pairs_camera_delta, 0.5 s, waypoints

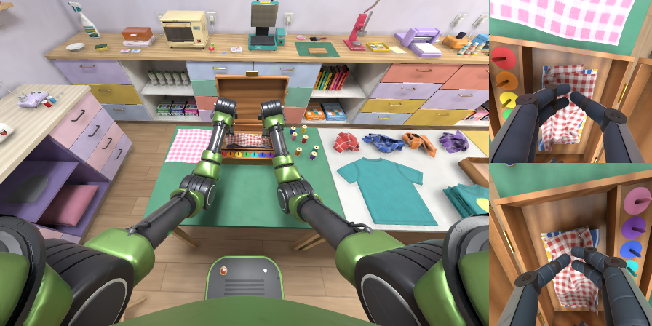R 111 -156 892, 0 51 86, -7 86 -51, 0, tips 0 -8 144, 12 10 145, -12 8 146. L -75 -165 897, 0 52 86, -2 -86 52, 0, tips 0 8 143, 12 -9 145, -12 -9 145. Base. Head 0 55. Camera 1532, 0 -57 -82

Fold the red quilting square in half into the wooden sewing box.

R: position x=-6 y=-11 z=+44 rotation rx=-3.2 ry=-0.3 rz=-0.4 grip=+5 thumb thumb_x=+0 thumb_y=-3 thumb_z=+2 index index_x=+0 index_y=+1 index_z=+1 middle middle_x=+0 middle_y=+2 middle_z=+1 | L: position x=+4 y=-16 z=+46 rotation rx=-3.4 ry=-0.1 rz=+0.1 grip=+5 thumb thumb_x=+0 thumb_y=+3 thumb_z=+2 index index_x=+0 index_y=-2 index_z=+1 middle middle_x=+0 middle_y=-2 middle_z=+1 | base forward=+0 left=+0 turn_left=+0.0 | head pan=+0.0 tilt=-0.1
